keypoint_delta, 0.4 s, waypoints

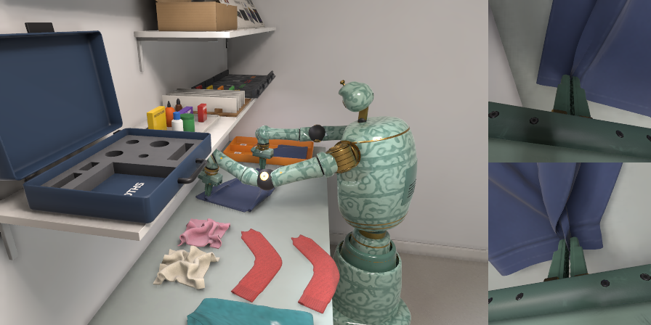R 106 773 1792, 0 100 0, -88 0 47, 5. L -178 774 1484, -17 98 10, 86 20 -47, 2. Base. Camera 1606, 0 38 92, 100 0 0

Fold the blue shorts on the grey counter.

R500500500527500485472500515 L498499500532507484474495516 B500500500
